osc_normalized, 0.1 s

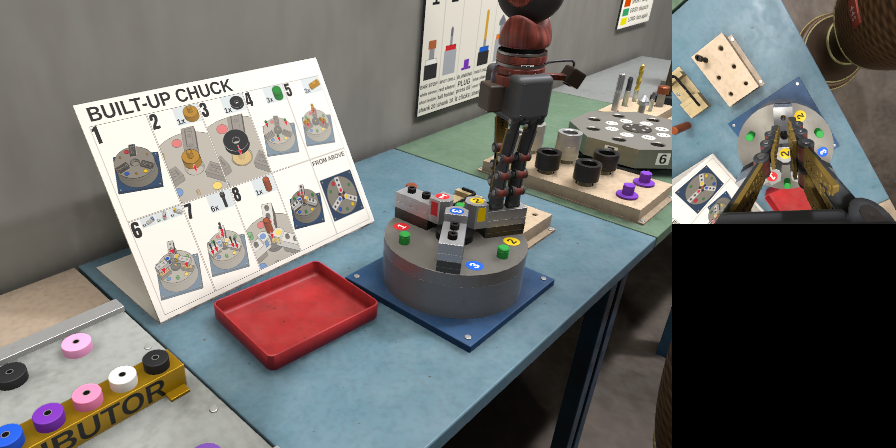R 434 166 151, 0 -1 -100, -95 31 0, 13. Camera -93 780 507, 75 -47 -47, -53 -85 1

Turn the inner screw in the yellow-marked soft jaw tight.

[0.003, -0.002, 0.000, -0.001, 0.000, 0.284, 0.59]
